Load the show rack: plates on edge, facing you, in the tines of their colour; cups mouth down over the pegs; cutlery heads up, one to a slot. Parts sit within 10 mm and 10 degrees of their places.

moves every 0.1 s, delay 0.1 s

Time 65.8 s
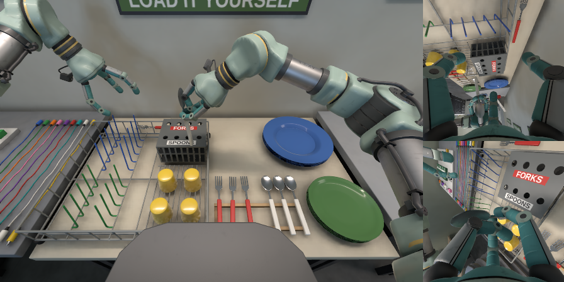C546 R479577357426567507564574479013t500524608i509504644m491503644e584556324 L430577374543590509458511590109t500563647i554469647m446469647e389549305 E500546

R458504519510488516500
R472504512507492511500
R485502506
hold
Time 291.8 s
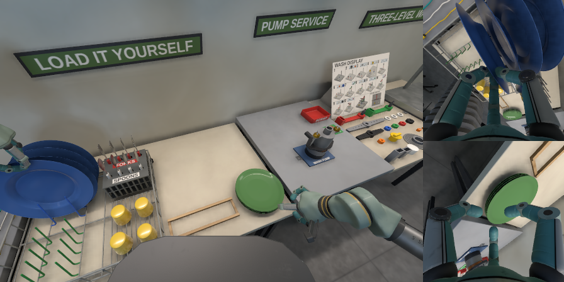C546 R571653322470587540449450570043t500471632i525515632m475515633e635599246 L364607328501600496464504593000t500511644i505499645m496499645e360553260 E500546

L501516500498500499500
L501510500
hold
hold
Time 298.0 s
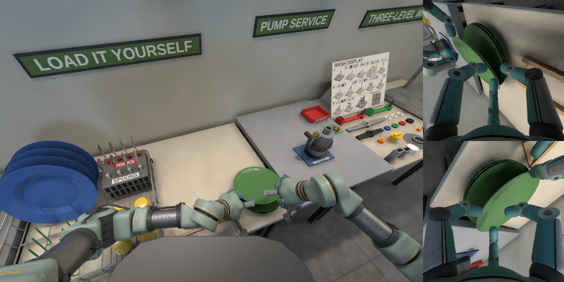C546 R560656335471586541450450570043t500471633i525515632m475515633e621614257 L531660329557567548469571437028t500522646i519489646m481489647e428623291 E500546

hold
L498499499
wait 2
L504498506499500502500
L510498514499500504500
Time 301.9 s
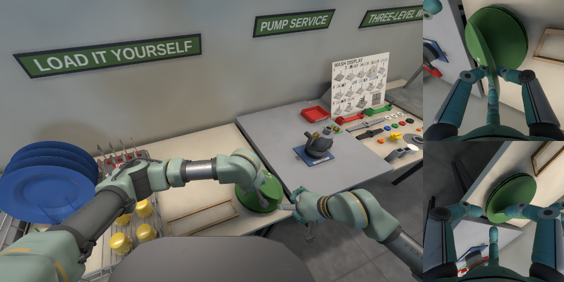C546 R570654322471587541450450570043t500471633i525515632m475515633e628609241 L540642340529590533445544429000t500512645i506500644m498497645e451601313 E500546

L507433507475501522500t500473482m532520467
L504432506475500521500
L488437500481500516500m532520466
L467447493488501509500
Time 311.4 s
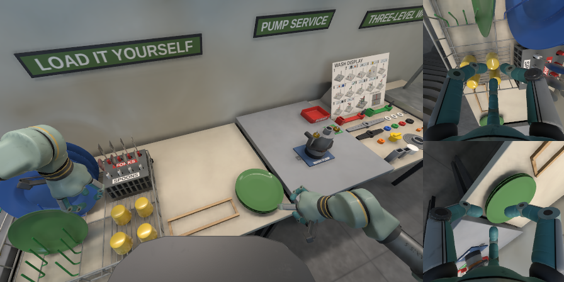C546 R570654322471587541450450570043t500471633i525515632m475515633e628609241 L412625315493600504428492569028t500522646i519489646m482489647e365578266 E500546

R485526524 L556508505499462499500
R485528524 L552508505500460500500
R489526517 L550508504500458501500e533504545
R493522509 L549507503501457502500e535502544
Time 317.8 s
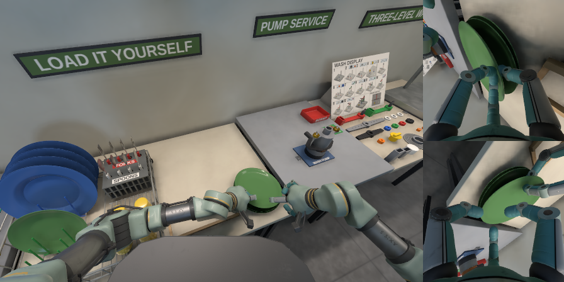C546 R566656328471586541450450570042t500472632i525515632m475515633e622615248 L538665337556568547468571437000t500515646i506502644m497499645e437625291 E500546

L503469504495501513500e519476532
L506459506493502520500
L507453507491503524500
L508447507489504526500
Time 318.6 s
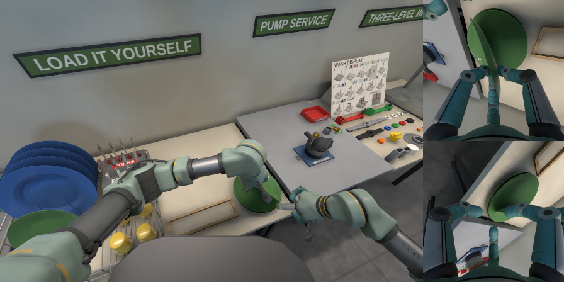C546 R570655323471587541450450570043t500471632i525515632m475515633e627610241 L540642341527591530443540428000t500514645i506502644m497498645e456602312 E500546

L504433507475501522500t500473482m532519467
L488441501481501516500
L468453494488502509500
L444470487495506504500
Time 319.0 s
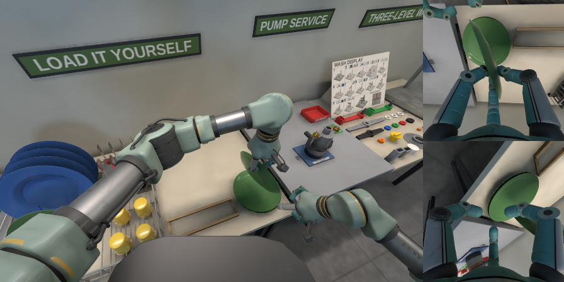C546 R570655322471586541450450570043t500471632i525515632m475515633e626610241 L539621343502600503436504423000t500514645i506502644m497498645e471575321 E500546

L427482483498511501500m532519466e432493513
L418490479500516500500e421503507
L416494476501520499500e416509500
L416494473503523499500e416509494
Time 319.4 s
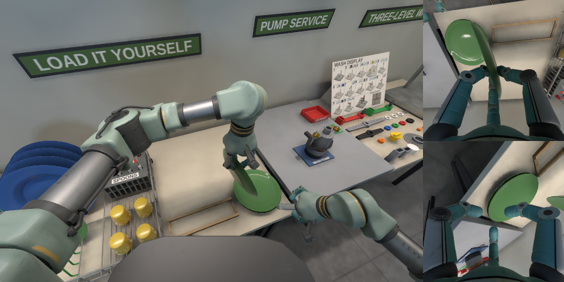C546 R570655322471587541450450570043t500471632i525515632m475515633e627610241 L518615338501600501427501431000t500514645i506502644m497498645e453570325 E500546

L417493471504526498500
L416492470505527497500
L416491470506528497500e413512471
L416490469507529497500e415514463
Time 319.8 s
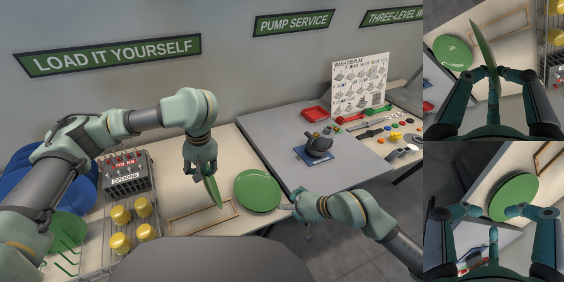C546 R570655322471587541450450570043t500471632i525515632m475515633e627610241 L492613330504600505411506454000t500514645i506502644m497498645e425572322 E500546

L416489469507530498500t500473483e417514455
L417489469507530499500
L417488469507531500500
L418488469507533502500e426505432
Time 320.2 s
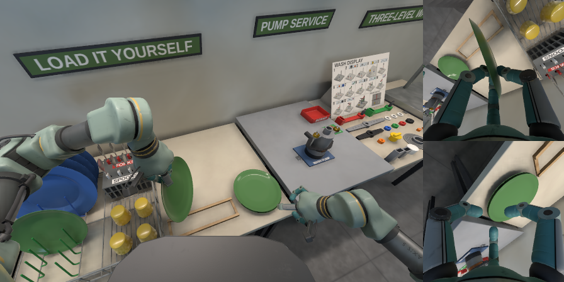C546 R570655323471587541450450570043t500471632i525515632m475515633e628610241 L466609321510599511402511486000t500514645i506502644m497498645e399576309 E500546

L418487470506534504500m533519465e430498426
L419487471505534507500e436489423
L420486472503535508500t500474483
L422486474502534509500
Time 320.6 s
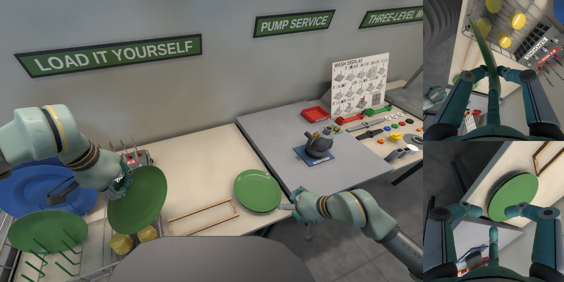C546 R571655323471587541450450570043t500471632i525515632m475515633e628610241 L440606312510599514403507523000t500514645i506502644m497498645e376576286 E500546

R500499499 L425486477500534510500
L430487480499532510500e470474430
L434488482499530510500e476462433
L439489484498527508500e481440434
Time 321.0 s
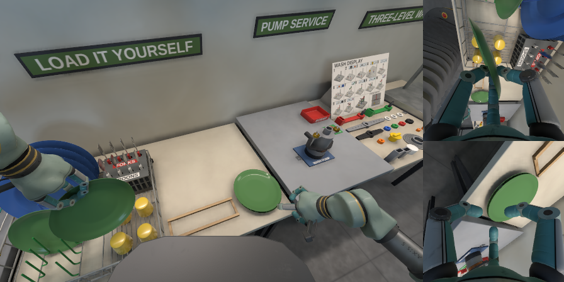C546 R571655323471587541450450570043t500471632i525515632m475515633e628610241 L416603305505599511417498556000t500514645i506502644m497498645e362569261 E500546

L442489487499526508500e488420438
L442489490499525507500e497415444
L435490492500526506500e504429448
L430493493500527505500m533519464e507450455
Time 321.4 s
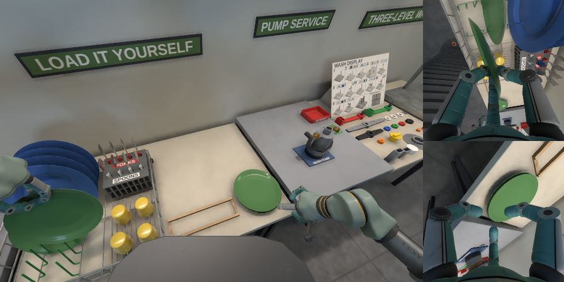C546 R571655323471587541450450570043t500471632i525515632m475515633e628610241 L397600301500600508437494577000t500514645i506502644m497498645e357547240 E500546

L432497496500526504500e506472466
L443501497500523504500
L464502498
L482501499500508502500
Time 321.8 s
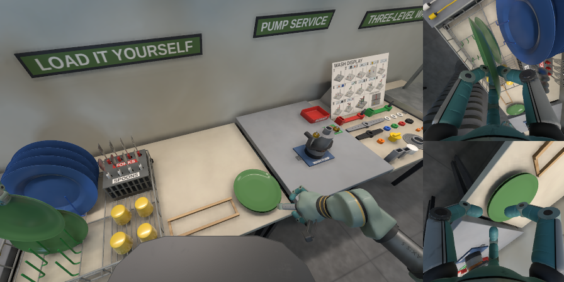C546 R571655323471587541450450570043t500471632i525515632m475515633e628610242 L376600300498600508460492591000t500514645i506502644m497498645e359534228 E500546

hold
L500497499t500474484
hold
hold
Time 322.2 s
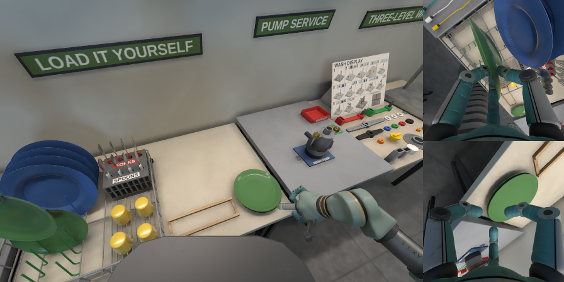C546 R571655323471587541450450570043t500471632i525515632m475515633e628610241 L373600300497600508464491593000t500514645i506502644m497498645e359534227 E500546

hold
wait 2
L502498498m533519463
L503497498
L503497498
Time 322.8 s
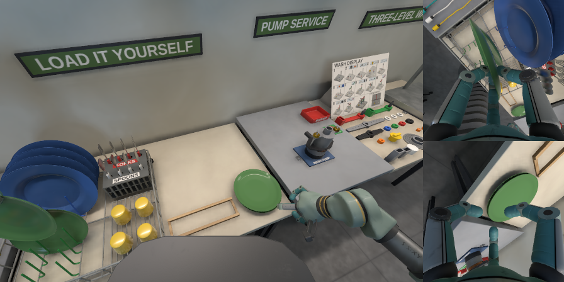C546 R571655323471587541450450570043t500471632i525515632m475515633e628610241 L373600300497600508464491593000t500514645i506502644m497498645e359534227 E500546

hold
hold
hold
L501501501500495500500
L500505503500490501500
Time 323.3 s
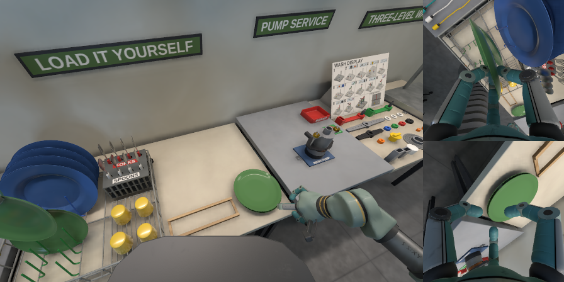C546 R571655323471587541450450570043t500471632i525515632m475515633e628610241 L374600299497600508464491593000t500514645i506502644m498498645e359534227 E500546

L500508505499486503500
L499509505499485503500
L500512504499485503500
L500517501500487503500
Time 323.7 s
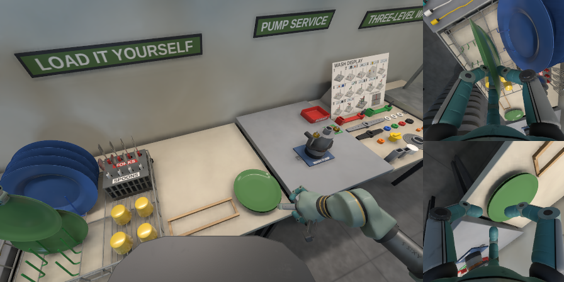C546 R571655323471587541450450570043t500471632i525515632m475515633e628610242 L373603301494600507453491588000t500514645i506502644m498498645e359535230 E500546

L502524496500491502500
L504531491
L505536487501498501500t500475484
L506538485
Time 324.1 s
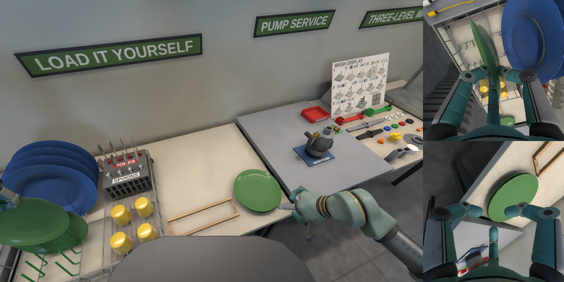C546 R571655323471587541450450570043t500471632i525515632m475515633e628610241 L373610301491599505443490582000t500514645i506502644m498498645e358537232 E500546

L506538486
L506536487
L505531491
L503525494499500500500
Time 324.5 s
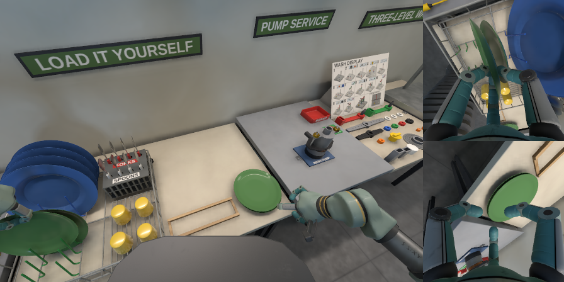C546 R571655323471587541450450570043t500471632i525515632m475515633e628610242 L375623297490599506443489581000t500514645i506502644m498498645e358539232 E500546

L502521496498500499500m533520462
L501518498
L501512498
hold
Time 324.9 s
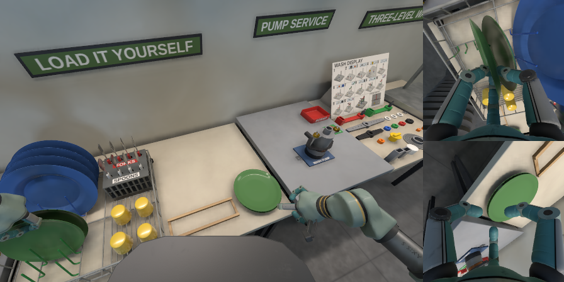C546 R571655323471587541450450570043t500471632i525515632m475515633e628610241 L375632296491599505443491581000t500514645i506502644m498499644e357542234 E500546

hold
hold
hold
L501498499t500486493i481508487m520511484
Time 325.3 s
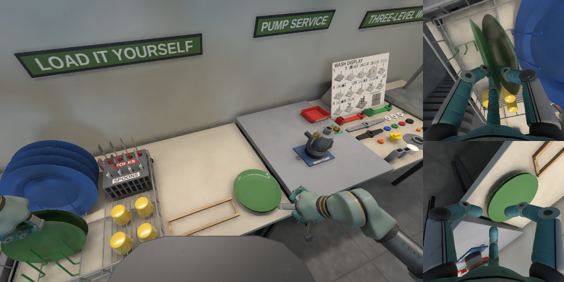C546 R571655323471587541450450570043t500471632i525515632m475515633e628610241 L375634295491600504443491582000t500514645i506502644m497499644e357543235 E500546

L501498500t500501500i499500500m501500500
Lt500501500i501500500m499500500
Lt500502499i502499499m498499499
Lt500502499i502499499m498499499
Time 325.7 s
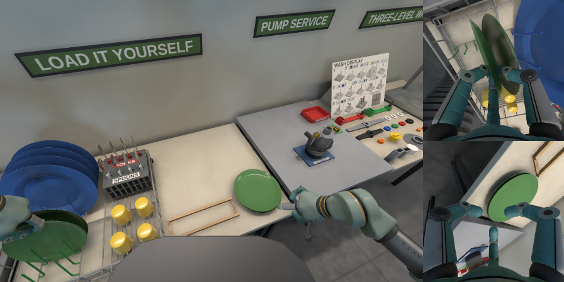C546 R571655323471587541450450570043t500471632i525515632m475515633e628610241 L376634296491600504443491582004t500517646i508501645m495497646e357543235 E500546

Lt500508500i509493500m490495500
Lt500510501i510491502m488493501
Lt500511501i508491502m489494501
Lt500511501
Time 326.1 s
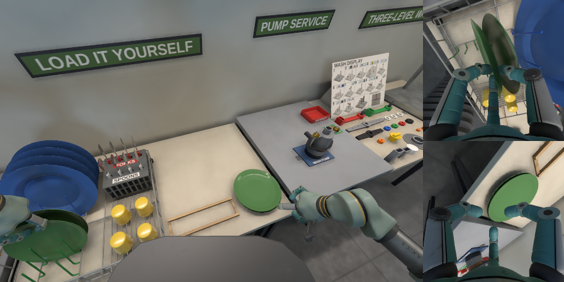C546 R571655323471587541450450570043t500471632i525515632m475515633e628610242 L376633296491599504443491581017t500520645i515495645m488493645e357543235 E500546

Lt500510502i502497501m497498501
Lt500510503
L498499502t500510503
L498494503i500499500
L497484505t500509502
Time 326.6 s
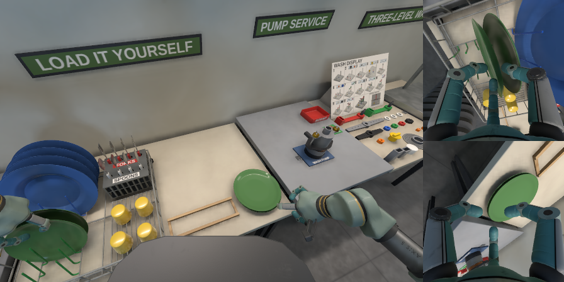C546 R570655324471587541450450570043t500471632i525515632m475515633e627610242 L376633296491599505443491581029t500525646i519490646m481489647e357543235 E500546

L497473506t500509502
L498464505
L510464507
L532471513t500505501
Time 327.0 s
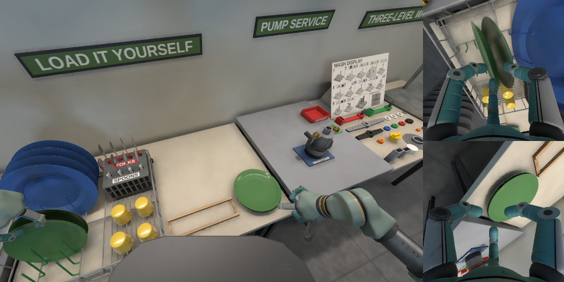C546 R571655323471587541450450570043t500471632i525515632m475515633e628610242 L375627297491599504443491581032t500529647i519489646m482488647e358541234 E500546

L555483518499500500500t500495500
L570493521t500490499
L577499522t500490499e509580565
L580502521e519577574
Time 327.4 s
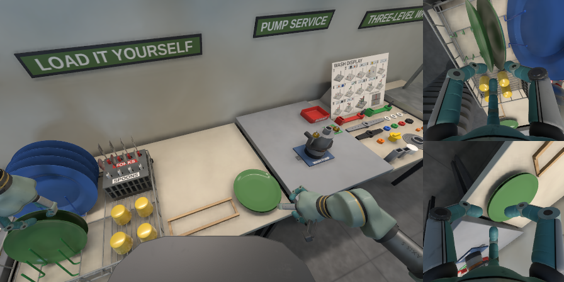C546 R571655323471587541450450570043t500471632i525515632m475515633e628610242 L389620302491600503443492581032t500529648i519489646m481489647e357551241 E500546

L581503519501499500500t500497500
L583504516500496499500
L582505514500488497500t500499500
L581506511499478496500
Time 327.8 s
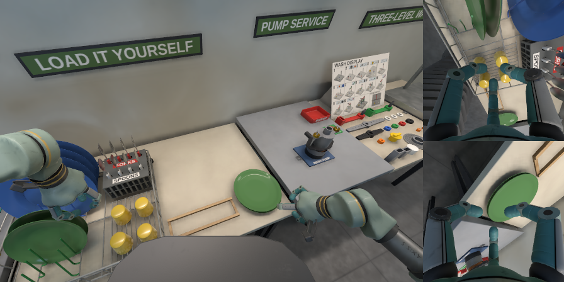C546 R571655323471587541450450570043t500471632i525515632m475515633e628610241 L415622308492600503441493581028t500522647i519489646m481489647e364573265 E500546

R497504503 L575507508499469496500
R489513511 L567507504500462497500
R482522518 L559507502502459498500e543504551
R478527523 L552506501503457500500e541503545
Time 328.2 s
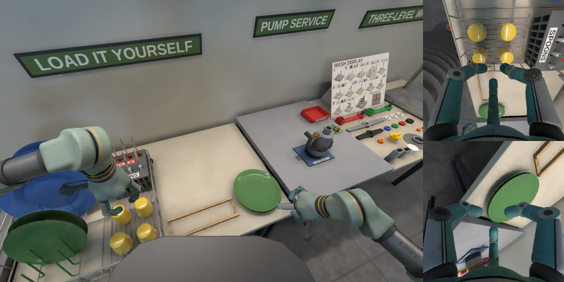C546 R569656324471587541450450570043t500471632i525515632m475515633e626611242 L439624312495600501421496561028t500522647i519489646m481489647e377578288 E500546

R480527520 L548506501504457501500e542499542
R486525514 L545506500505456502500
R493519507 L544507499507457502500
R497512503 L544507498508457503500
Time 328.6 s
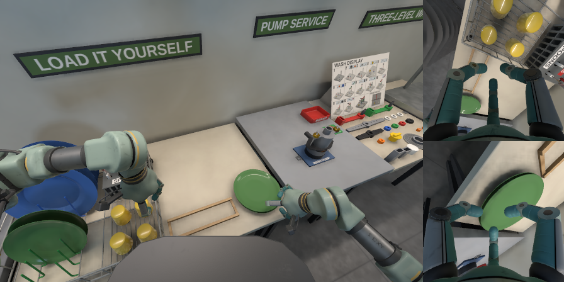C546 R563666330471587540450450570043t500471632i525515632m475515633e618619247 L456627312494600502402493518028t500522647i519489646m481489647e391578303 E500546

R497506503 L544508498510458502500e553490536
R496502504 L544508498511458502500e557489534
R494500506 L546510498513459500500e561491530
R495498506 L550512498516460498500e566493527
